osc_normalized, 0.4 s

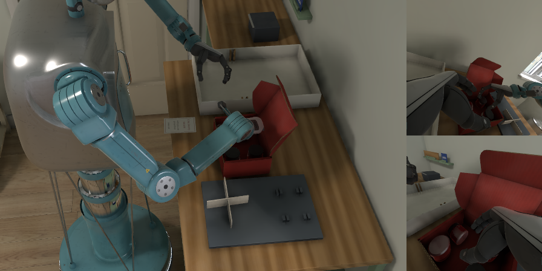R 492 -5 893, -23 47 -85, 95 30 -10, 53, tips 15 13 125, 21 81 126, 4 81 126. L 415 143 1007, -8 -92 -38, -99 3 13, 66, tips 15 -6 125, 21 -87 125, 4 -87 125. Base. Camera 205 -1073 2049, 10 68 -73, 99 -13 1

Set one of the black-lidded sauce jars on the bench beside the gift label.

[0.071, 0.127, -0.034, 0.065, 0.083, -0.260, -0.11, 0.000, 0.000, 0.000, 0.000, 0.000, 0.000, 0.000, 0.000, 0.000, 0.000, 0.000, 0.000, 0.000, 0.000, 0.000, -0.38, 0.000, 0.000, 0.000, 0.000, 0.000, 0.000, 0.000, 0.000, 0.000, 0.000, 0.000, 0.000]
